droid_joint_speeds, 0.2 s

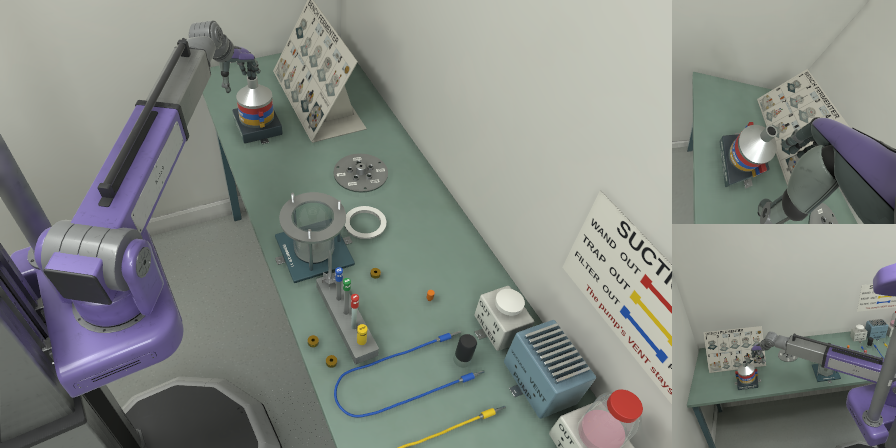R joints -54 94 180 -13 -59 22, 523 610 1056, 0 0 -100, 82 57 0, 74, tips 15 3 122, 21 92 122, 4 92 123, -12 93 120, -28 93 103. Torso joints 708. Base. Camera 147 -759 2017, 30 59 -75, 89 -45 0

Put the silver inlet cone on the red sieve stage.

done
